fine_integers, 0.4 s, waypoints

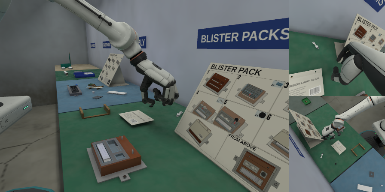R 765 -105 94, -1 12 -99, 95 -30 -5, 13, tips 24 42 155, 25 91 156, 9 62 105, -14 57 94, -30 55 85. Camera 589 -762 321, 17 95 -26, 98 -18 0
76499,-10462,9416,-24565,-17871,-876,1308,2400,4209,15482,2477,9096,15633,905,6198,10530,-1373,5748,9418,-2997,5534,8454

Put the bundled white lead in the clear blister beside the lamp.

87429,835,4548,-27691,-13377,-2526,1313,2406,4270,15490,2432,9087,15708,901,6217,10490,-1377,5754,9424,-2996,5607,8374
